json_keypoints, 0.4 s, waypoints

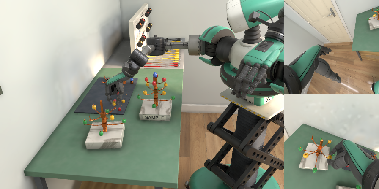R 625 -225 982, 20 16 -97, 65 -76 1, 5, tips 15 32 124, 16 59 125, 6 45 63, -10 43 56, -22 41 51. L 401 269 1187, 0 0 -100, -100 0 0, 96, tips 15 12 123, 21 -106 124, 4 -106 125, -13 -107 122, -28 -104 102. Base. Camera 995 698 1537, -43 -77 -47, -86 51 -6
{"right": {"points": [601.4, -244.1, 1097.8, 616.8, -215.3, 981.6, 633.2, -234.4, 981.8], "thumb": [14.9, 32.2, 123.9], "index": [15.7, 59.4, 125.3], "middle": [6.4, 45.4, 62.9], "ring": [-9.9, 42.7, 55.8], "little": [-21.7, 41.3, 51.0]}, "left": {"points": [400.8, 268.7, 1306.9, 342.8, 268.8, 1186.9, 458.8, 268.9, 1186.9], "thumb": [15.1, 12.0, 123.1], "index": [21.1, -105.7, 124.2], "middle": [4.0, -106.2, 125.3], "ring": [-12.5, -106.9, 121.5], "little": [-28.1, -104.4, 102.2]}, "base": [0.0, 0.0, 0.000]}

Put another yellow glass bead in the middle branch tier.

{"right": {"points": [601.3, -244.1, 1086.9, 618.7, -216.5, 970.9, 631.6, -231.8, 971.0], "thumb": [16.1, 43.3, 120.8], "index": [17.2, 49.2, 122.1], "middle": [6.2, 44.3, 64.1], "ring": [-10.1, 43.0, 55.6], "little": [-21.2, 41.1, 51.5]}, "left": {"points": [400.9, 268.5, 1307.0, 342.9, 268.6, 1187.0, 458.9, 268.6, 1187.0]}, "base": [-0.1, 0.0, 0.000]}
